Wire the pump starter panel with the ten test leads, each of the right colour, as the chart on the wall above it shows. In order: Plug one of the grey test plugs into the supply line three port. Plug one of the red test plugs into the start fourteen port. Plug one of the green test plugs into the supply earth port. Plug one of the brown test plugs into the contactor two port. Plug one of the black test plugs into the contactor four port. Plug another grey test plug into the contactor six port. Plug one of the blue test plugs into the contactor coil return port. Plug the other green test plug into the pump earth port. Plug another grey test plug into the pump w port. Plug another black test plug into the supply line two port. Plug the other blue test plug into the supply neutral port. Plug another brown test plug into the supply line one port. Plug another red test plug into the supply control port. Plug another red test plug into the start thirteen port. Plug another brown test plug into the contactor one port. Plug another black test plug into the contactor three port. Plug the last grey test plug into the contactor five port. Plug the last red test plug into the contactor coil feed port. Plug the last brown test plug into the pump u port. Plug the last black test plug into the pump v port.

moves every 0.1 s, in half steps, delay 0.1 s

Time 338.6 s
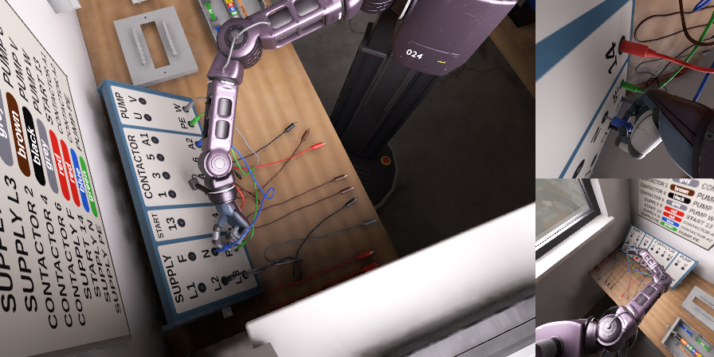C570 R487705280474511404574566488001t514529591i515548593m505538552r492536547l482535543e497657384

hold
R500500500
hold
R500500500
R500500500
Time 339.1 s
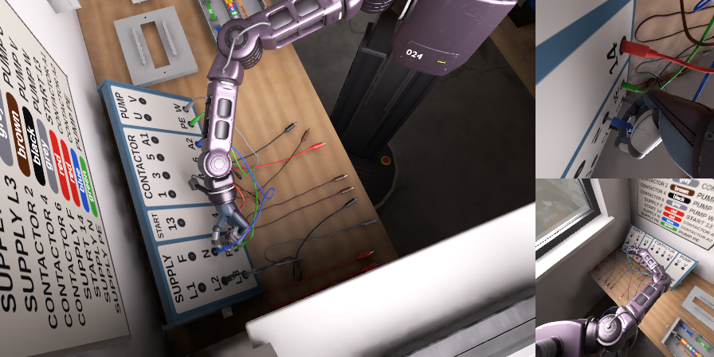C570 R487705280474511404574566488002t513529591i515548593m505538552r492536547l482535543e497657384

hold
Rt504519488i505480486m500499501
Rt504522486i505478484
Rt505524483i506477481
Rt506527480i507475477
R497502501t506528478i507473475
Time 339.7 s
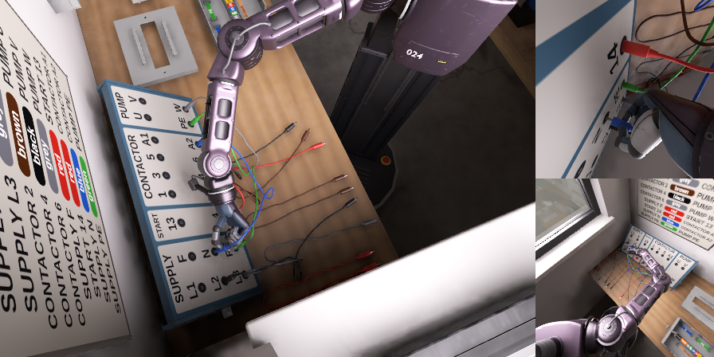C570 R487705280474511404574566488001t513529591i515547593m505537553r492536547l482535543e497657383

R494506498
R492508497503502499500
R487508498506504499500
R483508496506504499500
R482510495504504501500
